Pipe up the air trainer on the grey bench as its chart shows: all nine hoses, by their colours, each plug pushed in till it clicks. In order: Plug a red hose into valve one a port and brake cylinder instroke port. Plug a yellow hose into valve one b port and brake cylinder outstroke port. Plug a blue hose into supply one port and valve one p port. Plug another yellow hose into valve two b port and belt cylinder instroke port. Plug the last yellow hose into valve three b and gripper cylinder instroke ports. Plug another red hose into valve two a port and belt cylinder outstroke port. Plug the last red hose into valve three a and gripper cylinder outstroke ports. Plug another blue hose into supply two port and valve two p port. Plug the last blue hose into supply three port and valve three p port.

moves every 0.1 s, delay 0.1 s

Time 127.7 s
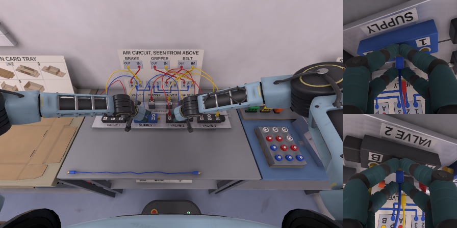C553 R512637351484587546406500467000t519493631i519507631m481509632r481491631e580548301 L465637351514588545406497535000t519505631i519492631m481490631r481509631e401553290 E500553

R522461469491493488500t500488500i500513500m500510499r500490500 L481460469491507512500t500514500i500488500m500491500r500510500
R530457458486488479500m500509500 L474457458485512521500m500491501e492464491
R535462453481483472500i500506500e501459492 L470461454480516528500t500505500
R538469451476480467500e493465494 L466469452477519532500m500498500
R540475450474479465500e489471496 L465475451475520534500r500501500
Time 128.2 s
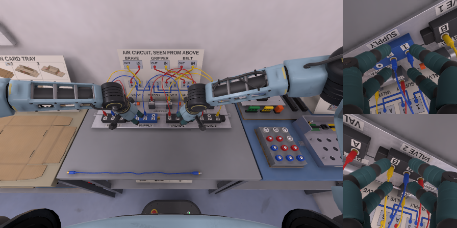C553 R522624337500595531413515453022t519481631i519519631m481519631r481481631e585536297 L456624338498595530414483549022t519520631i519481631m481481631r481519631e396543286 E500553

R540481447474479464500e484479499 L463481448474520535500
R540486444474479464500e480486502 L463486445474520536500
R540493442474479464500e475493505 L464492443474520536500
R539499441474480464500e470500508 L465498442474520536500
R537507441475480464500 L468505442474520536500
